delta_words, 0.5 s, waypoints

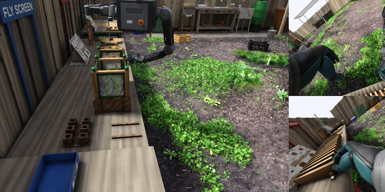R -182 739 2262, -95 30 6, 6 -2 100, 7, tips 15 33 124, 24 55 125, 6 56 125, -10 42 56. L -153 364 2455, 1 100 0, -97 1 -23, 44, tips 15 -17 124, 24 -76 125, 6 -77 126, -10 -40 66. Base. Camera 1481, 1 47 88, 100 -2 0

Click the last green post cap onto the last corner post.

R right 5 away 1 close 7t500500500i500500500m501501500r500502499 L right 0 open 1t500500500i500499501m500500499r500500499
